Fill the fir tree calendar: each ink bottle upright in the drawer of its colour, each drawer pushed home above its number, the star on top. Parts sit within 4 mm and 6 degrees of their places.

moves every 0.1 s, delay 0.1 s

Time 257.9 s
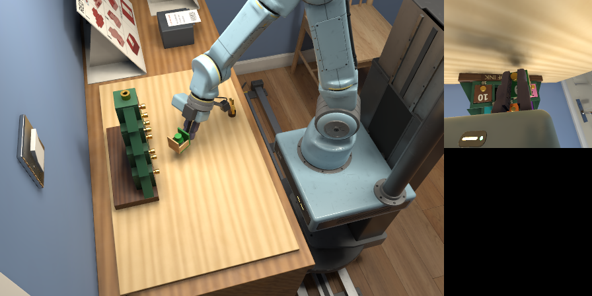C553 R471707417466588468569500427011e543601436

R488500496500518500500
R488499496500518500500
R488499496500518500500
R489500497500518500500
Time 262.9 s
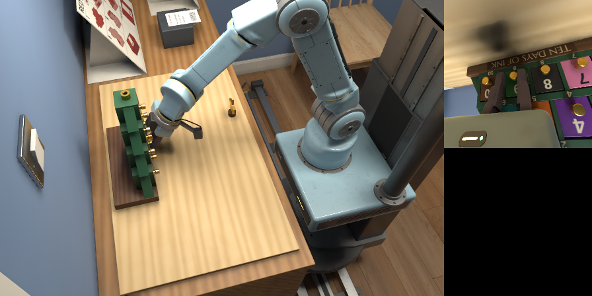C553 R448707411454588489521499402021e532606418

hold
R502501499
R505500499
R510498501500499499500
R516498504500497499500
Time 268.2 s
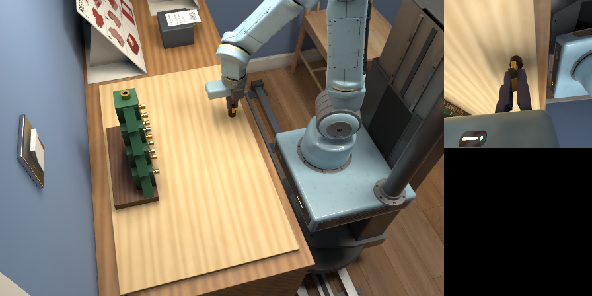C553 R503706449499600500597501526007e560597434

R500452500
R500446500
R500445500
R500445500
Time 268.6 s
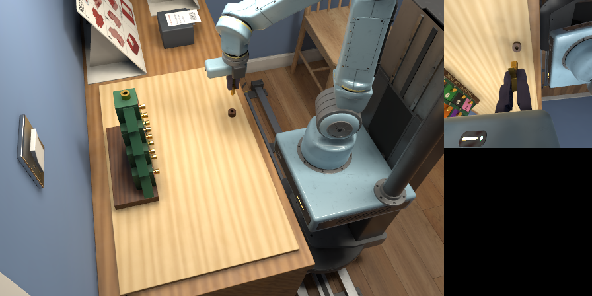C553 R503684449499600500597501526007e575596433

R500446500
R498446499
R495448497
R489452493
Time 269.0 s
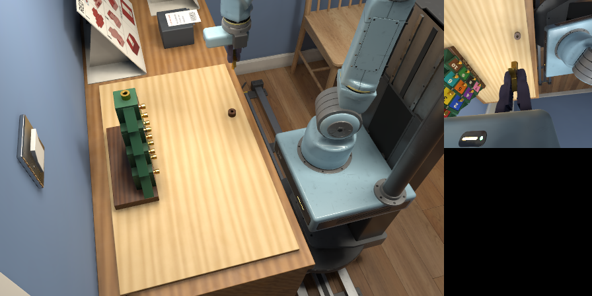C553 R502660448499600500597501526007e583596432

R483457489
R477465484
R472472480
R465480475
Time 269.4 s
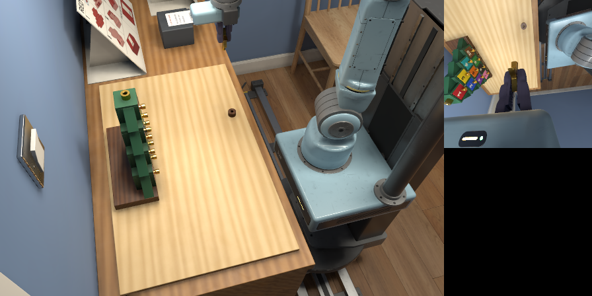C553 R493644442499600500597501526007e575596432

R460486471
R456492468
R455496467500501500500
R455499467
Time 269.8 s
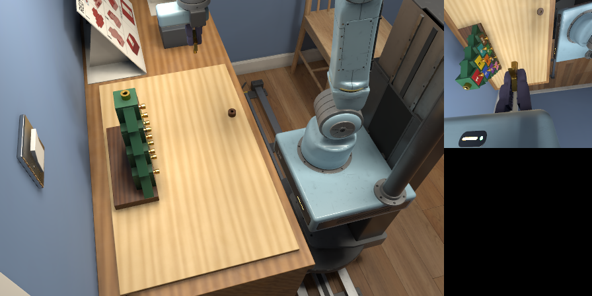C553 R473639427500600500597500525007e557597431

R455500467
R455501467
R456502467
R457503468
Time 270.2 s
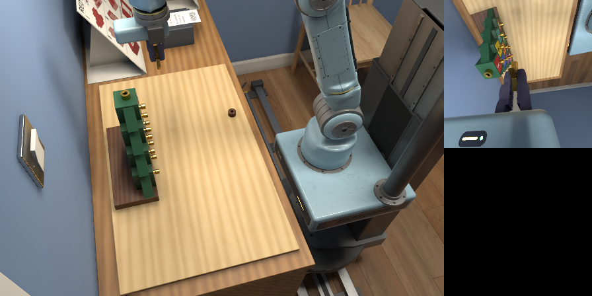C553 R456640414500600500597500525007e535604426

R461504471
R472505479
R483506487
hold
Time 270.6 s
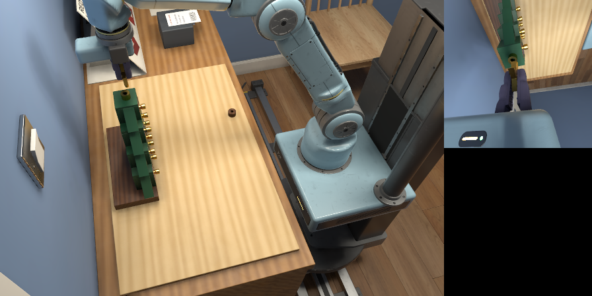C553 R443642405500600500597500525007e521612421

R498501499
hold
hold
hold
R500502500501499500500
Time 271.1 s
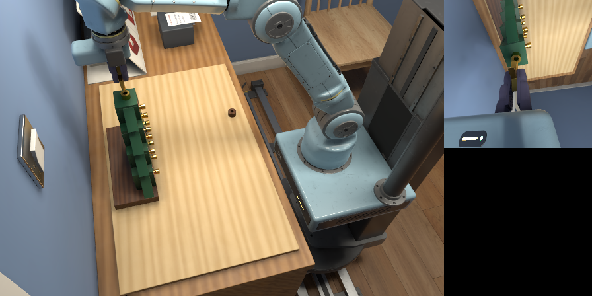C553 R443642404500600500597500525007e520612421

R500505500
R500506500501500500500
R500505500501500500500
R500505500
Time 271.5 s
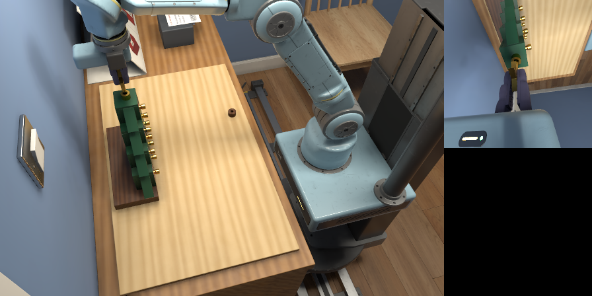C553 R443644404500600502597500526007e521612421

R500505500
R500505500
R500504500
R500504500
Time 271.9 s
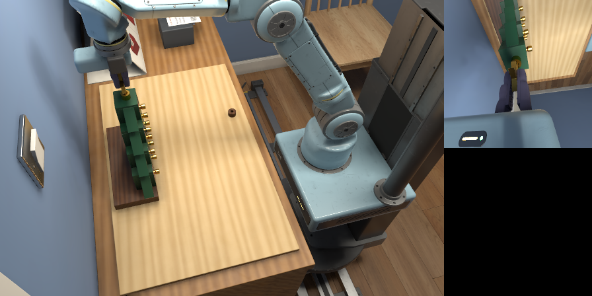C553 R443646404500600502597500526007e521612421

R500505500
R500505500
R500503500
R500503500
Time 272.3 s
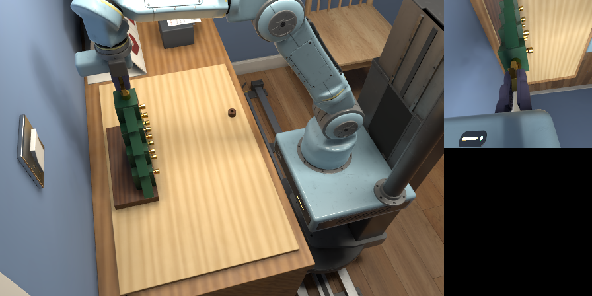C553 R442648404500600502597500526007e521611421

hold
hold
hold
R500502500501500500510
hold
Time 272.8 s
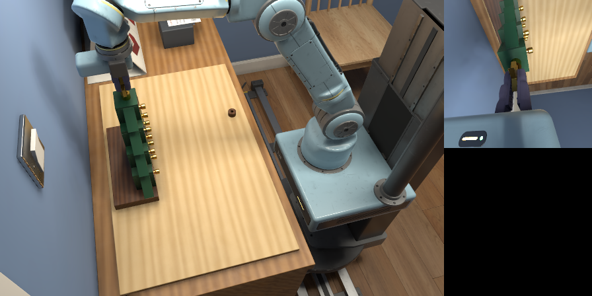C553 R443648404499600502597500526007e522611421

hold
hold
R500499501
R502498501
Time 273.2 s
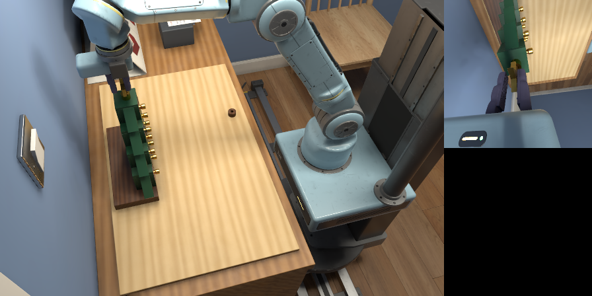C553 R443649404500600502597500526017e522611421

R503494501
R502487500
R501479500499500500540
R503473502500500500540
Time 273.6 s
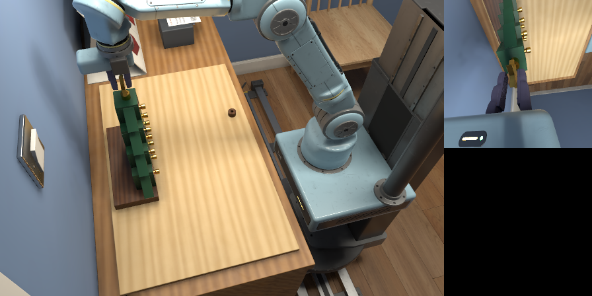C553 R443645405499600502597500526017e522611421

R513473507500500500540
R528480513500500500540
R539486520500500500533
R544492522
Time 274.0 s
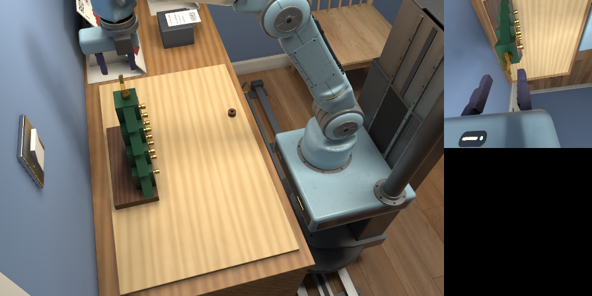C553 R452635409499600502597500526060e532605424

R545496523500500499500
R546498523
R546499523
R544499522
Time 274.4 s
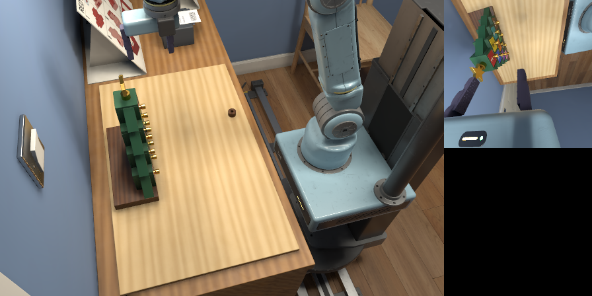C553 R471633419500600502597500526072e554598429

R536500518
R524500512
R512500506
R505500503
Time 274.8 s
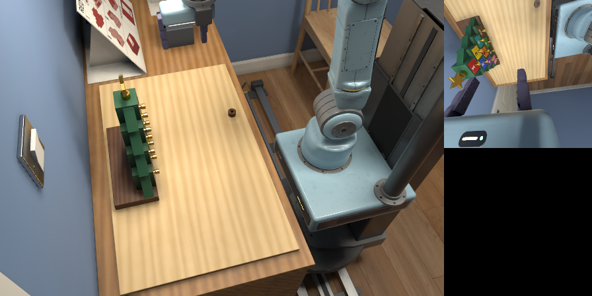C553 R485633425500600502597500526072e566596431

hold
hold
hold
hold
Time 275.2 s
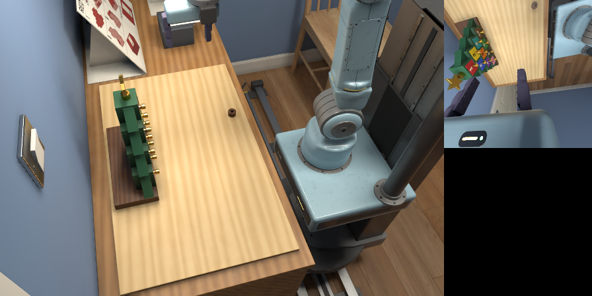C553 R486633426500600502597500526072e566596431

hold
hold
hold
hold
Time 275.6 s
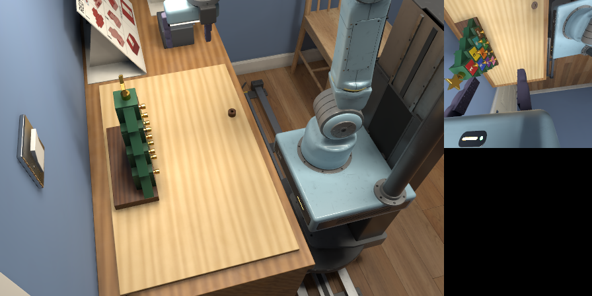C553 R486633426500600502597500526072e566596431

hold
hold
hold
hold
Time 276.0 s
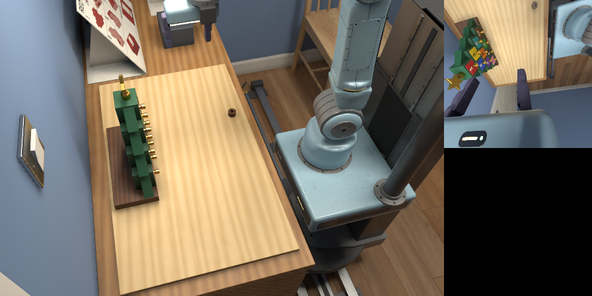C553 R486633426500600502597500526072e566596431

done
